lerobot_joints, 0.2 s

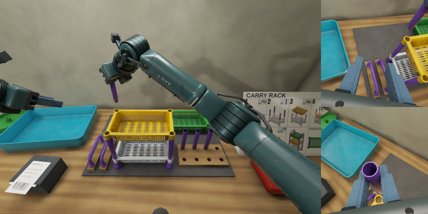R joints 79 -8 -55 66 -130 68 14, 594 187 1131, 51 58 -63, 75 -66 0, 19. L joints 60 89 -47 119 -89 55 7, 476 343 1108, 67 -31 -68, -42 -91 0, 37. Torso joints 408. Base. Head 0 36. Camera 117 0 1351, 81 0 -59, 0 -100 0
{"right_j1.pos": 78.7, "right_j2.pos": -8.0, "right_j3.pos": -55.2, "right_j4.pos": 66.0, "right_j5.pos": -130.0, "right_j6.pos": 67.6, "right_j7.pos": 14.3, "right_grip.pos": 17, "left_j1.pos": 60.1, "left_j2.pos": 88.9, "left_j3.pos": -46.6, "left_j4.pos": 119.1, "left_j5.pos": -89.3, "left_j6.pos": 55.0, "left_j7.pos": 7.0, "left_grip.pos": 33, "t1.pos": 407.8, "forward.pos": 0.0, "left.pos": 0.0, "turn_left.pos": 0.0, "pan.pos": 0.0, "tilt.pos": 36.2}

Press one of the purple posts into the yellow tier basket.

{"right_j1.pos": 76.7, "right_j2.pos": -6.6, "right_j3.pos": -56.3, "right_j4.pos": 70.8, "right_j5.pos": -131.6, "right_j6.pos": 68.4, "right_j7.pos": 17.2, "right_grip.pos": 8, "left_j1.pos": 60.1, "left_j2.pos": 88.9, "left_j3.pos": -46.6, "left_j4.pos": 119.1, "left_j5.pos": -89.3, "left_j6.pos": 55.0, "left_j7.pos": 7.0, "left_grip.pos": 33, "t1.pos": 407.8, "forward.pos": -0.1, "left.pos": -0.1, "turn_left.pos": 0.0, "pan.pos": 0.1, "tilt.pos": 36.2}
